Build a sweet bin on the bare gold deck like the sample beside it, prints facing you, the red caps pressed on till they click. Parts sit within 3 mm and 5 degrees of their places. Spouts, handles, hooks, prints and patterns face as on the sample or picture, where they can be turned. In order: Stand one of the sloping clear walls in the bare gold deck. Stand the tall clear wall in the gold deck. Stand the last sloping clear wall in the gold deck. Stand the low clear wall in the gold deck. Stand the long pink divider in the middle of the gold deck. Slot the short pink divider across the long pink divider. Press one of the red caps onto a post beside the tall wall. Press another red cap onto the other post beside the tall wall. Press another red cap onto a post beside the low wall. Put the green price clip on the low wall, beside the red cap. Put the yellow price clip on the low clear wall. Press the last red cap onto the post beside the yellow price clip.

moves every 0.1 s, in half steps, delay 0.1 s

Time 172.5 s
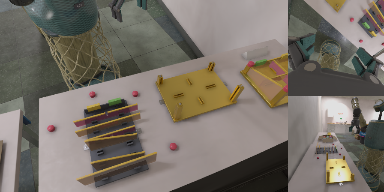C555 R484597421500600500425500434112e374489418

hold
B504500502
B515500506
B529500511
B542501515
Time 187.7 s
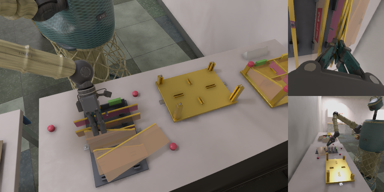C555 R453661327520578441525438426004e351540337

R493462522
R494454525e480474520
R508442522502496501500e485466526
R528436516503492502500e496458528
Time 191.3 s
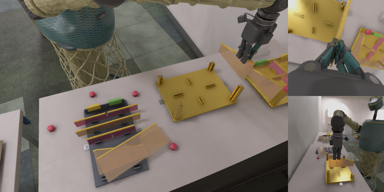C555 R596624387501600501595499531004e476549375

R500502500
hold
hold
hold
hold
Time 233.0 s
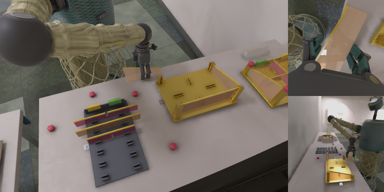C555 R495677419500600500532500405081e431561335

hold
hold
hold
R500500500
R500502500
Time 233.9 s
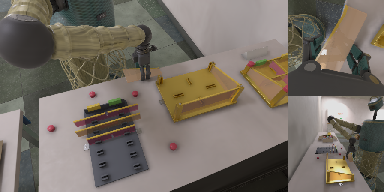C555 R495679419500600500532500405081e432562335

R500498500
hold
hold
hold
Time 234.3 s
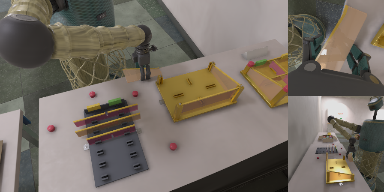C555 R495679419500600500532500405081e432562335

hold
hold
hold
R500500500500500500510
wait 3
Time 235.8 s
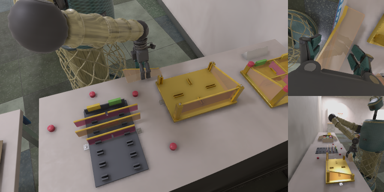C555 R495679420506598482531481407088e442556342

R497498508469500489496e570480557
R497496508467500488500e574486562
R497498508466500490494e578490567
R497500508466500490500e581494574
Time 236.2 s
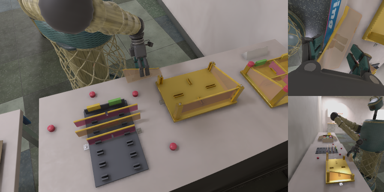C555 R494678421514590460529457414083e457552354

R499500509466500490493e581500578
R497502508467500488500
R497504508469500489491
R497504508470500491500
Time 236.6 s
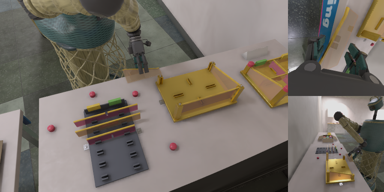C555 R494678423521576439524435428070e474552371

R498504506472500492491
R500506504472500492500e557526567
R500506504475500491492
R498506503478500493500
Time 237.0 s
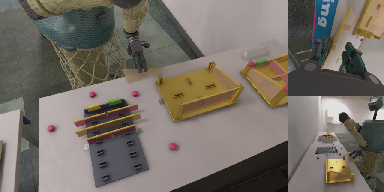C555 R493679424526560424519420444051e488556387

R499506502483500496494
R500500500491500496500
R501494498
R499490497
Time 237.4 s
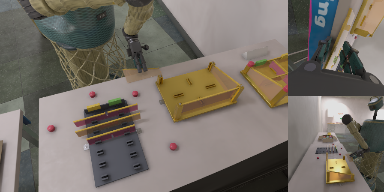C555 R493680425528548417515412454036e494559396

R500488500500500500497
R500486500
R500484500499500502495
R500484500e492488490
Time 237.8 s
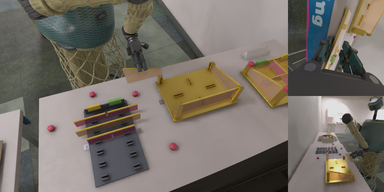C555 R493678424528548417515412454033e493557396

R501484498500500500496
R500486496
R500488496500500500496
R501492498
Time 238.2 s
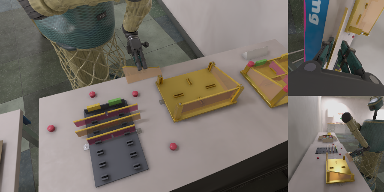C555 R493674424528548417516412454024e491554395

R501494498
hold
hold
R499500502500500500481
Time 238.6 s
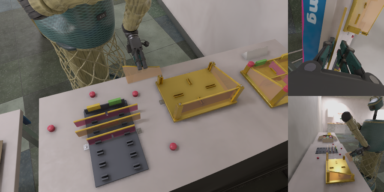C555 R494673423528548417516412454019e490553394

hold
R500500500
hold
hold
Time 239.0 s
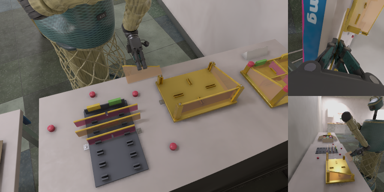C555 R494673423528548417516412454004e490553394

hold
R500494500
R500484500502500501500
R503466495508500503500
R508448488514498504500e443426466
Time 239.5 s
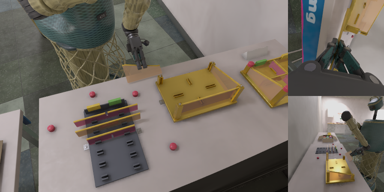C555 R494671423528550418517413453004e489551394

R512432481521496509500e411402443
R515420476527492510500e379404415
R519420470528488511500e360418400
R521426464528486511500e352434405
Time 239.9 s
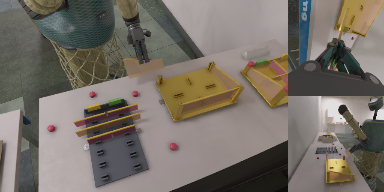C555 R497655419527564429524424440004e471533381

R526432460527482513500e350438423
R529434459527478513500e350452430
R530442457526476515500e361480427
R529452455524476515500e378504431
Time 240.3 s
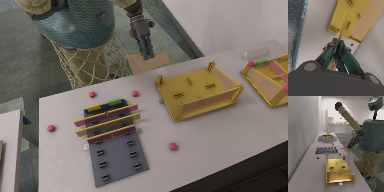C555 R503641410529580448541441431004e438519363

R530460453521474516500e399518440
R531466456521472516500
R530472457518470516500
R528478456516470515500
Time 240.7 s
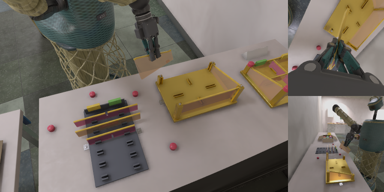C555 R509632400526591468561459432004e415522349

R527482458514468516500e463536465
R527486458513468518500e476540468
R525492461511468516500
R525494464509466515500
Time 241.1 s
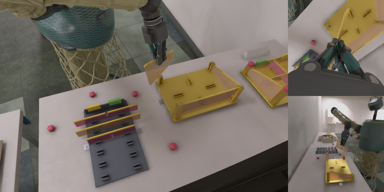C555 R515629389519597486582476448004e406532341

R524496466506464513500
R521500468506466513500
R519502470504466512500e512532484
R517502473503464514500e516530486
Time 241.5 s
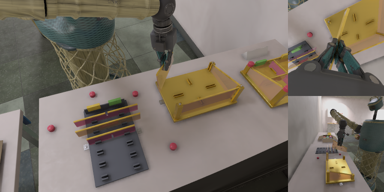C555 R520629382512599494593486467004e407536338

R515502476501464513500e519522493
R514504478501464510500e518520495
R512506481499462509500e518518495
R510506485499464509500e517516496
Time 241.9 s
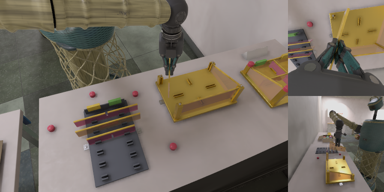C555 R523630377504600498600495494004e411542336

R506504490498466506500
R506506494500470504500
R503504495498474503500
R502502497499478502500
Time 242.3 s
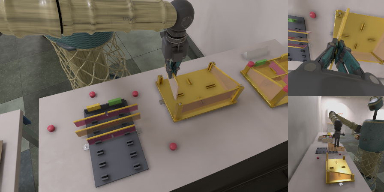C555 R524631375500600498598500519004e414545335

R501502498499482502500
R500502500499488502500
R502500501500492500500
hold
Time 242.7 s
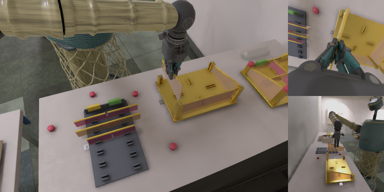C555 R525632374499600497595501531004e415545335

hold
R499500502500500500500
hold
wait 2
R501508503
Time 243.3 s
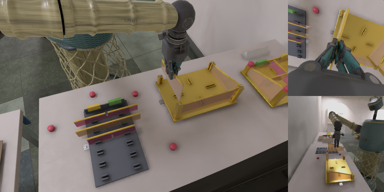C555 R525632374500600498595501532004e415546335

R502518504e508514495
R502526504
R501528503
R500532500
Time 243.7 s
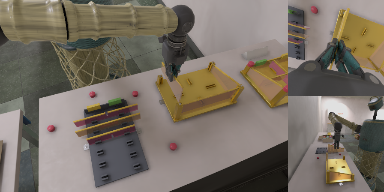C555 R525636375499600498595501532004e416548334

R500540500
R501550498e512526493
R502554497e510530492
R501546498e509524494
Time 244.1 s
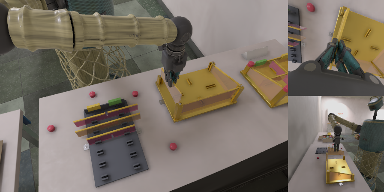C555 R525647374499600498595501532004e418553333

R500536500
R500544500500500500500
R499554502
R501548503e510526495
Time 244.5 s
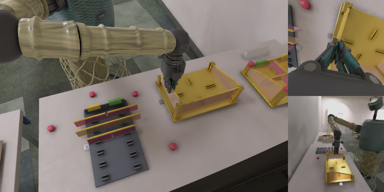C555 R525656375499600498595501532004e420556332

R500530500
R499514502
hold
hold
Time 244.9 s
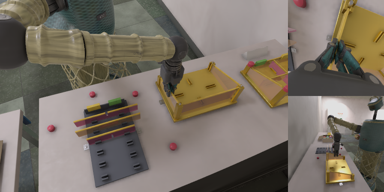C555 R525662375499600498595501532004e422560332

hold
R500500500
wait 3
R500500500500500500513
hold
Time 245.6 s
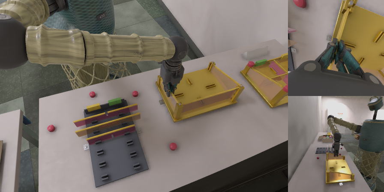C555 R525662375499600498595501532005e422560332

hold
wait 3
R502494501
R502488501
R501470503
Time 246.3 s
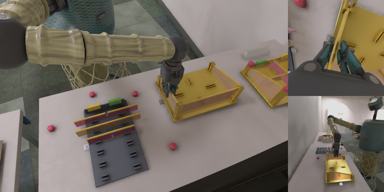C555 R525661375499600498595501532019e422559332

R496452500500502500500
R484438492500512500500e468474498
R469436482500522500504e451474495
R457450475502530501500e442476494
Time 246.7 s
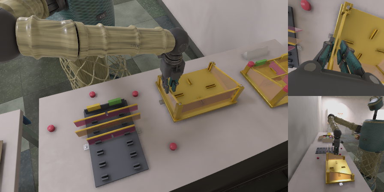C555 R523652374499600498596501528019e418555332

R449468472502534501500e439482492
R446482473500536500500e437488491
R447490471500538500500e439492492
R447494471500538500500e441496493
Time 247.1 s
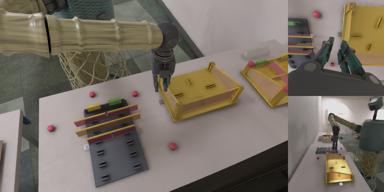C555 R513644368499600498600501504023e404551330

R447498471500538500500e441498493
R447502471502536501500e441500493
R446504470502536501500e441502495
R445506472500538500500e441508495
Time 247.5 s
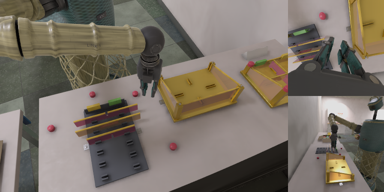C555 R501643361500600499597500475023e391550329

R447506471500538500500e441510495
R447508471500536500500e440510497
R447512471499536502500e442510498
R447514471499538502500e443512499
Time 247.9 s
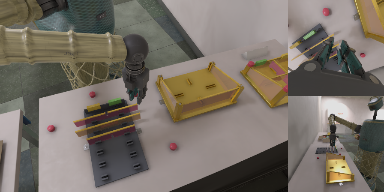C555 R489645355500600500586500449023e377552328

R447516471500538500500e445516500
R447516471500536500500e441518500
R447518471500536500500e440520502
R447522471500538500500e443522504
